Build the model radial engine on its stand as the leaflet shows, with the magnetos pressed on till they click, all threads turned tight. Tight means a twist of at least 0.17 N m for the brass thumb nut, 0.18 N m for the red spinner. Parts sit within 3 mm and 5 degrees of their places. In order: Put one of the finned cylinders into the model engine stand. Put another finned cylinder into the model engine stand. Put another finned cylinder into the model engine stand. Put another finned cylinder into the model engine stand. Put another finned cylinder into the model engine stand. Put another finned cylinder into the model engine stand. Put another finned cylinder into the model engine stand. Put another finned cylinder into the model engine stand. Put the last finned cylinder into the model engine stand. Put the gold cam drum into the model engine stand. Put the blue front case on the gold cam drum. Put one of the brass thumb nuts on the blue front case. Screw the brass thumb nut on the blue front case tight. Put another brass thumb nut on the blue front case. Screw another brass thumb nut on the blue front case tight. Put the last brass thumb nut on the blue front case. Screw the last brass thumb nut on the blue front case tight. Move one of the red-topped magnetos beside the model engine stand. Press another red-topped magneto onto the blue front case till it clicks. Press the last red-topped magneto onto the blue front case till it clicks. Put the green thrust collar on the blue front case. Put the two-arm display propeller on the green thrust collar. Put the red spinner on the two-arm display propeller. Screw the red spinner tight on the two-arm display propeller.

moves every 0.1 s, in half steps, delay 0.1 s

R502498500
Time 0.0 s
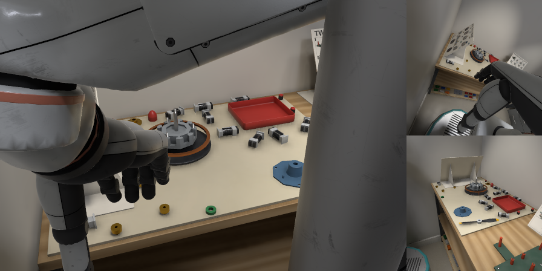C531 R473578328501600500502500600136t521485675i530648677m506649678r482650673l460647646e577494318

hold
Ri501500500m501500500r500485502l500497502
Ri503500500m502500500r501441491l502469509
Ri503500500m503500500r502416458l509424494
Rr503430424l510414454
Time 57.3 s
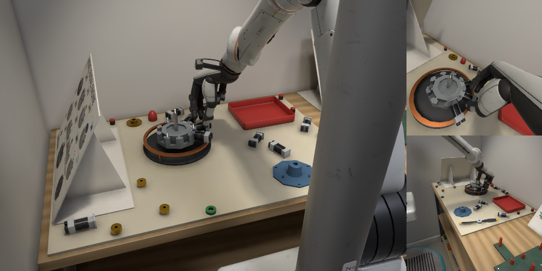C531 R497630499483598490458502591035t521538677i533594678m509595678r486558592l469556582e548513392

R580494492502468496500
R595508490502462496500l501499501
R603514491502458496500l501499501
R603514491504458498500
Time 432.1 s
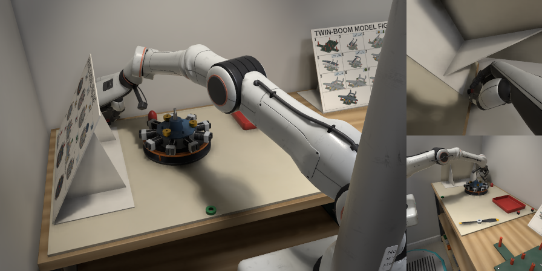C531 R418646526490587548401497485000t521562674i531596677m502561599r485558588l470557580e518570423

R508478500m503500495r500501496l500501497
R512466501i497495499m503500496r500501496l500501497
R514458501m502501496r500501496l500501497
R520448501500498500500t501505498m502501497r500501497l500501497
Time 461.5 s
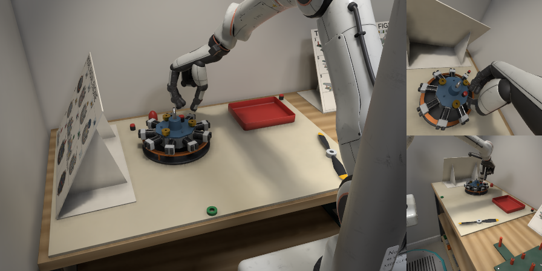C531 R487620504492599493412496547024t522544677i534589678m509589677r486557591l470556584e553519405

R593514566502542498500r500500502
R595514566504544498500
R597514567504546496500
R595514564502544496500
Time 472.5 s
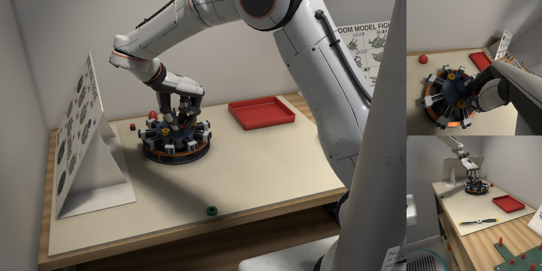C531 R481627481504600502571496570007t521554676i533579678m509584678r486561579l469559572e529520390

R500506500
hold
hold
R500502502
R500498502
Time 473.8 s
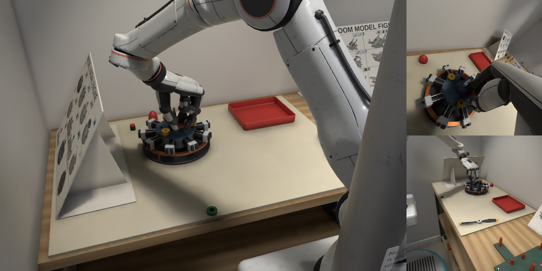C531 R481627481504600501571496570007t521554676i534580678m509584678r486561579l469559572e529520390

R498496500
R496498500
hold
R498502502
R498504502
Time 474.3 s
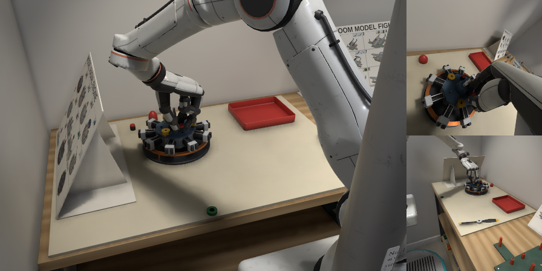C531 R481627481504600502571496570007t521554676i534580678m508584678r486561579l469559572e529520390

R498506500i500499500
R498508500
hold
hold
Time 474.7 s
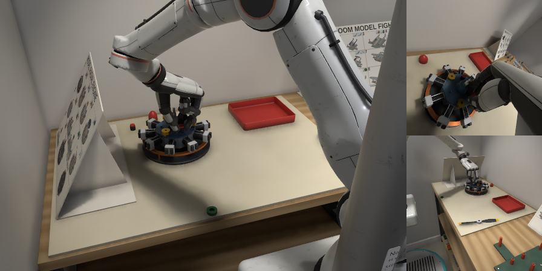C531 R481627481504600502571496570006t521554676i533580678m508584678r486561579l469559572e528520390

R498502502
R498498502
R498494502
R498492502
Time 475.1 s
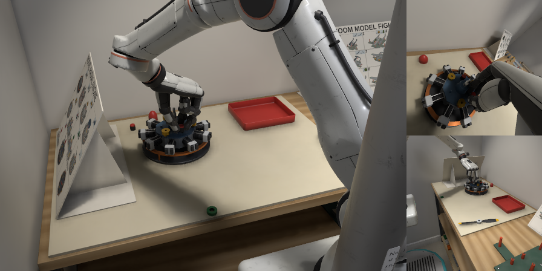C531 R481627481504600502571496570007t521554676i533580678m508584678r486561579l469559572e528520390

Ri500497499
hold
hold
R502494502500500502500
R504494502
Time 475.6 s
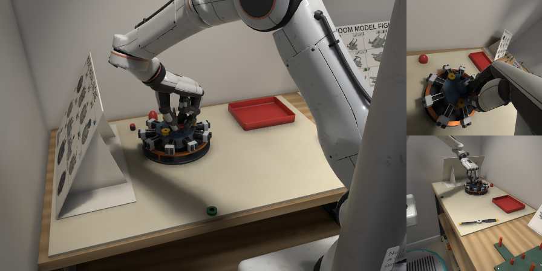C531 R481627481504600501571496570007t521554676i534580678m508584678r486561579l469559572e528520390

hold
R502498502
R502502502
R502504500
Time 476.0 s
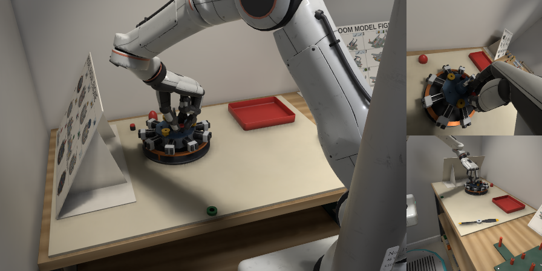C531 R481627481503600501571497570006t521554676i534579678m508584678r486561579l469559572e529520390

R500506500
R500506500
Rt500513496i500499500
R502506502
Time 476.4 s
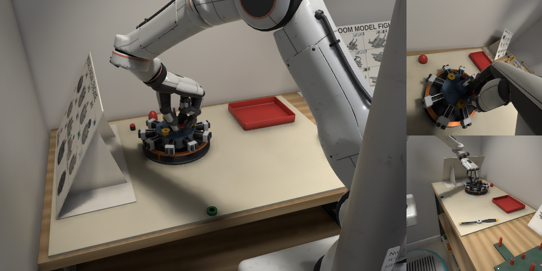C531 R482627481503600501571497570006t521554676i534579678m508584678r486561579l469559572e529520390

hold
hold
R500502500
R500498500
R502494500
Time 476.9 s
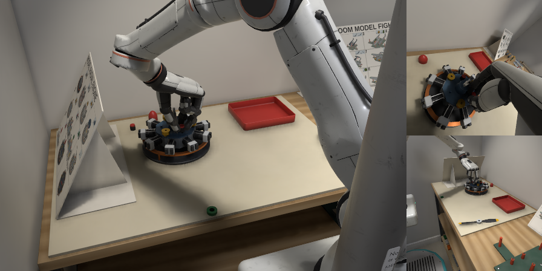C531 R482627481503600502571497570006t521554676i534579678m508584678r486561579l469559572e529520390

R502492502
hold
hold
R500496504
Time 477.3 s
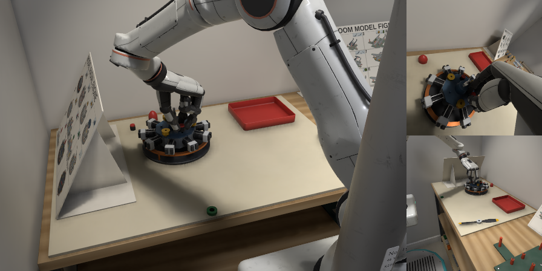C531 R482627481503600501571497570006t521554676i534579678m508584678r486561579l469559572e529520390

R498496506
R498496506502500500500
R498498506
R498502504
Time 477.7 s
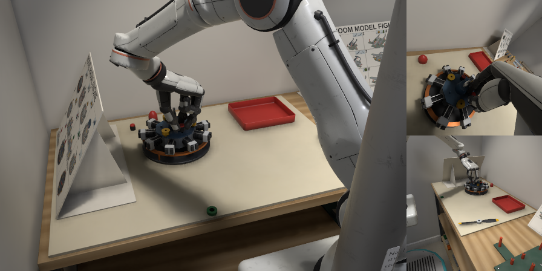C531 R482627482504600501572497570006t521554676i533579678m508584678r486561579l469559572e528520391

R498504504
R498506504
R498508504
hold
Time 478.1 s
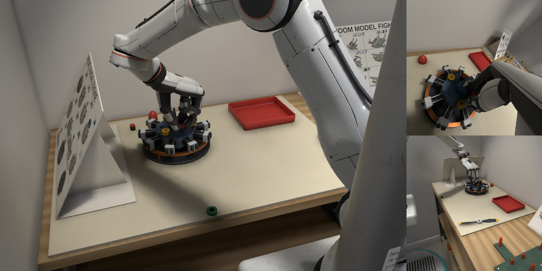C531 R482627482503600502572496569006t520554676i533578678m508584678r486561579l469559572e528520391

hold
R498502504
R498498504
R498496504
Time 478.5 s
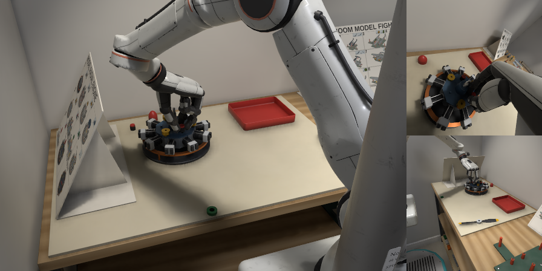C531 R482627482503600502572496569006t520554676i533578678m508584678r486561579l469559572e528520391

R498492506
hold
hold
R496494500
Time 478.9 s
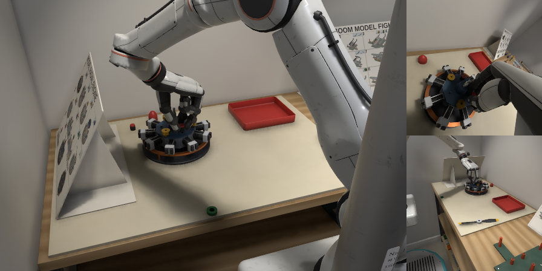C531 R481627482504600501572497570006t520554676i533579678m508584678r486561579l469559572e528520391

R496494496
R496496498
R498500500500500500500
R500502500
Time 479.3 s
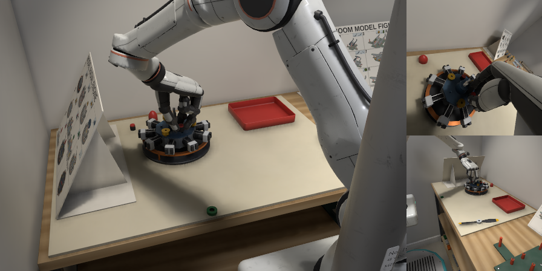C531 R481627481504600501572496570006t521554676i534580678m508584678r486561579l469559572e528520390

R500504500
R500508500
hold
R500506502
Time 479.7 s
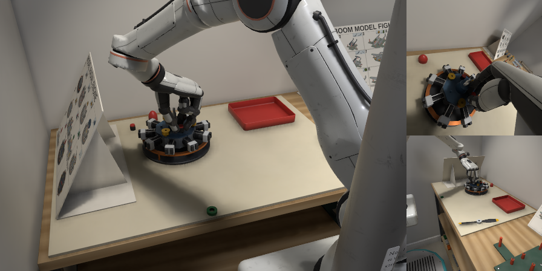C531 R481627481504600501572496569006t521554676i534579678m508584678r486561579l469559572e528520391

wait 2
R500502500
R500498500
R500494500
R500492502
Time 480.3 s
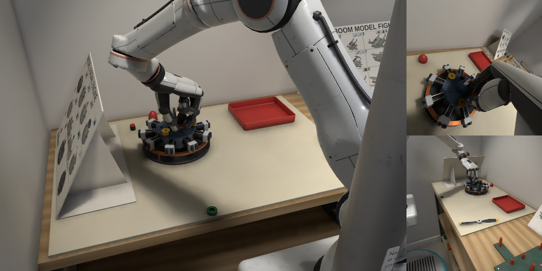C531 R481627481504600501572496569006t521554676i534580678m508584678r486561579l469559572e528520391

R500492502
hold
hold
R504494502
R508494504
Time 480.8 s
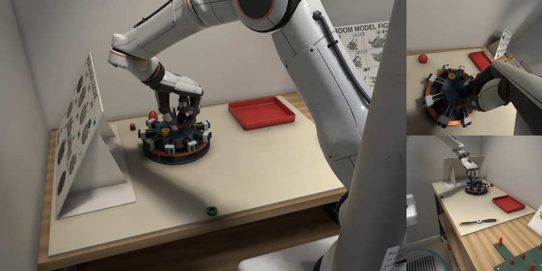C531 R481627481504600501572497569006t521554676i534580678m508584678r486561579l469559572e528520391

R508496504
R506500502
R504504500
R502504500
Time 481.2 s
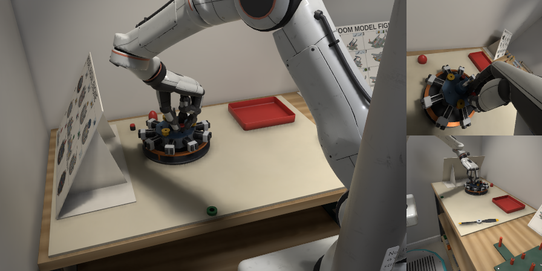C531 R482627481504600501572497570006t521554676i534579678m508584678r486561579l469559572e529520391

R502506500
R502506500
R502506500
hold
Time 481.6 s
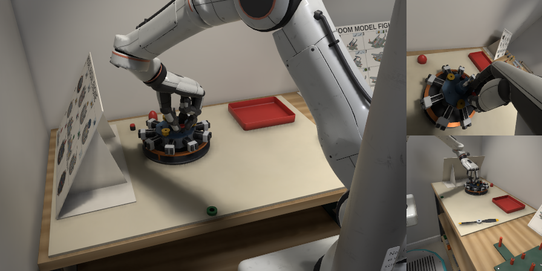C531 R482627482504600501572496569006t521554676i534579678m508584678r486561579l469559572e528520391

hold
R502502500
R502498500
R502494500
R502492500
R502492500
hold
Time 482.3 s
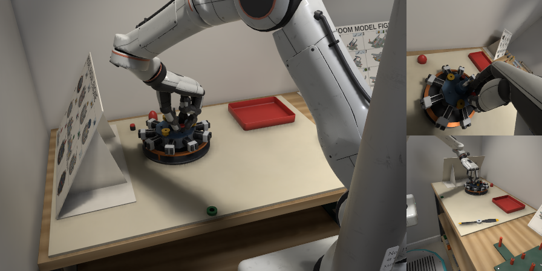C531 R482627482504600501572497570006t521554676i534580678m508584678r486561579l469559572e529520391

hold
hold
R498498502
R494498504
R494498504
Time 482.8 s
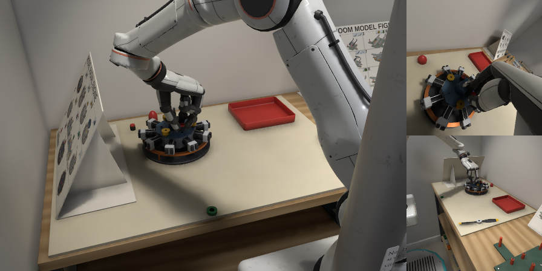C531 R482627482504600501572497570006t521554676i534580678m508584678r486561579l469559572e528520391

R496500504
R496504504
R496506502
R496508502
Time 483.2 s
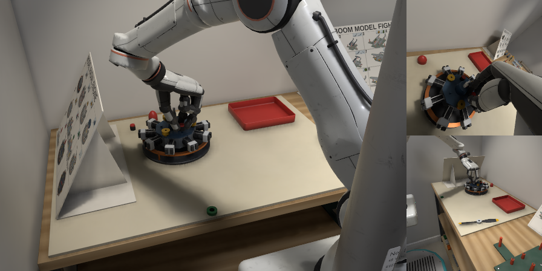C531 R481627482504600501572496569006t521554676i533579678m508584678r486561579l469559572e528521391

R496510502
hold
hold
hold
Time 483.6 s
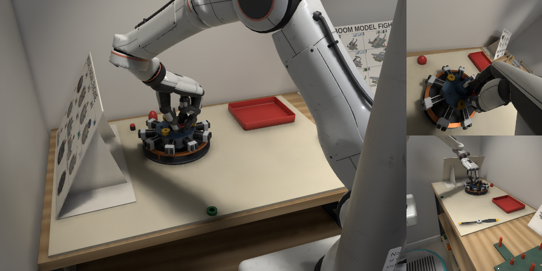C531 R481627482504600502572496569006t521554676i533579678m508584678r486561579l469559572e528521391

R496504502
R496500502
R496498504
R496494504
hold
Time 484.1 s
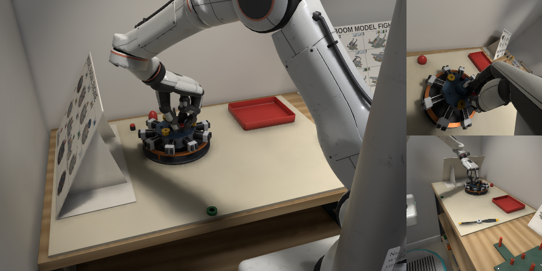C531 R481627482504600501572496569006t521554676i533580678m508584678r486561579l469559572e528521391

hold
R496496498
R496496494502500502500
R496498496
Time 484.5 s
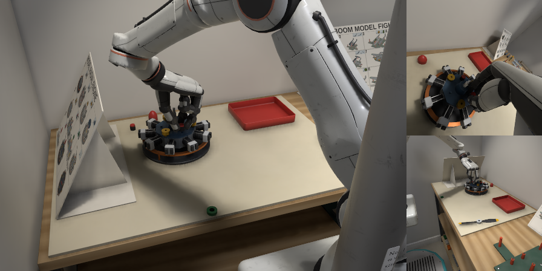C531 R481627481504600501572496569007t521554676i534581678m508584678r486561579l469559572e528520391

R498502498t498513495i499497498
R500504500i500498499
R500506500
R500508500
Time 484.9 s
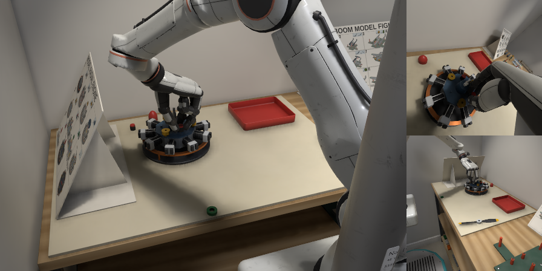C531 R481627481503600502573496569006t520554676i533579677m508584678r486561579l469559572e528520391

R500508500
hold
hold
R500500500
R500496500
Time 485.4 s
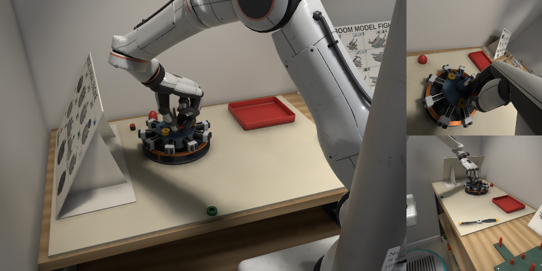C531 R481627481503600502573496569006t520554676i534579677m508584678r486561579l469559572e528520391

R500490502
R500486502
hold
hold
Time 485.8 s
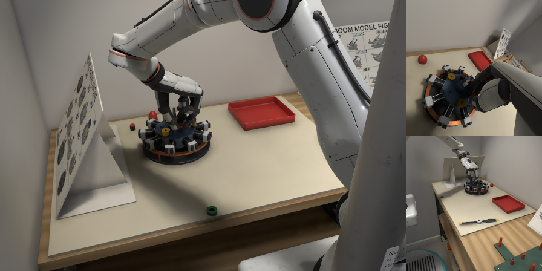C531 R481626481504600501573497569006t520554676i534580678m508584678r486561579l469559572e528520390

hold
R502498504
R504500506500500500500
R502504506
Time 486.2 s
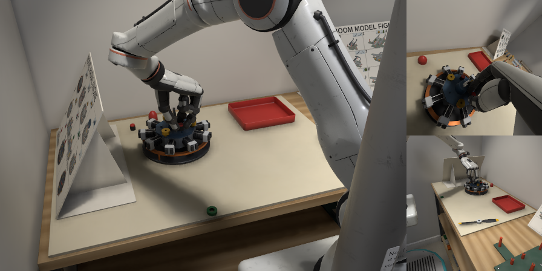C531 R481626481504600501573497569006t520554676i534578677m508584678r486561579l469559572e528520390

R502506506
R502508504t501514496i500501500m500491496
R500512504
R500512504
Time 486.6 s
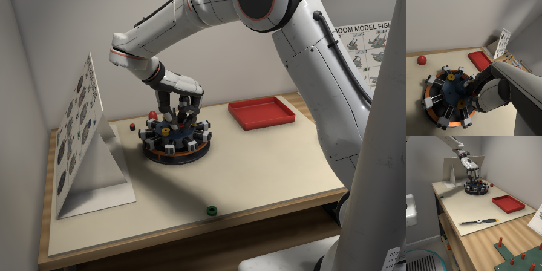C531 R481627482503600502573496568006t519554676i533578677m508584678r486561579l469559572e528520391

R500508502
hold
hold
R502504502
R502500502
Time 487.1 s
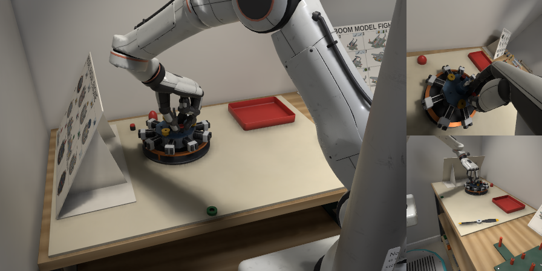C531 R481627482503600502573496568006t519554676i533578677m509584678r486561579l469559572e528521391

R500496502
R500492502
hold
Rt502514496
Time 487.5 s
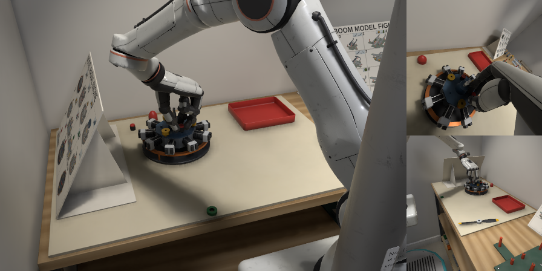C531 R481627481504600501573497568006t520554676i533579677m509584678r486561579l469559572e528521391

hold
hold
hold
hold
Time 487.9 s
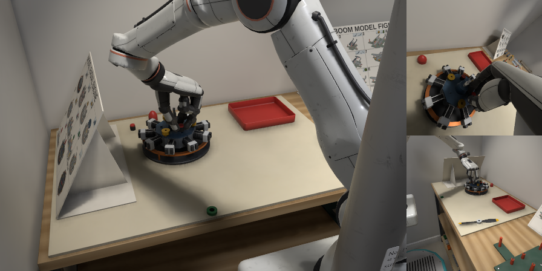C531 R481627481504600501573497568006t521554676i533579677m509584678r486561579l469559572e528521391

R502498504
R502500504
R502502502
R502504502
R502506502
R502508502500500500500
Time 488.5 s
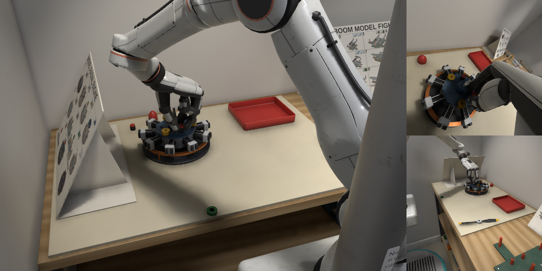C531 R481627482504600501573497568006t521554677i533579677m509584678r486561579l469559572e528520391

R500508502
hold
hold
R502502502
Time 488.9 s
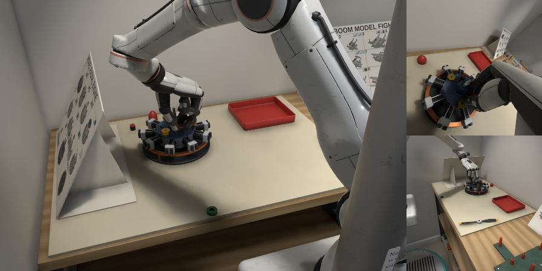C531 R481627482504600502573496568006t521554677i533579677m509584677r486561579l469559572e528521391

R502498502
R502496504
R500492504
hold
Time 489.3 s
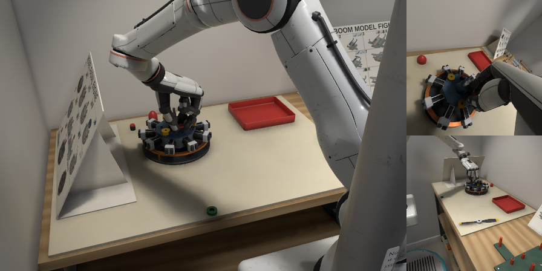C531 R481627482504600501573496568006t521554677i533579677m509584678r486561579l469559572e528521391

hold
hold
R500494502
R498496500
hold
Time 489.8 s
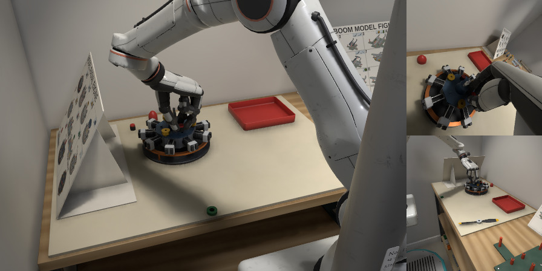C531 R481627481504600501573497568006t521554677i533579677m509584678r486561579l469559572e528521391

R498500502
R498502502
R500504502
R500506502
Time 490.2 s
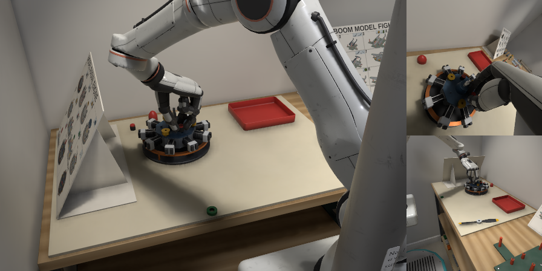C531 R481627481504600501573496568006t521554677i533580677m509584678r486561579l469559572e528521391

R498508502
R498508502
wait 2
R498504502
R498500502
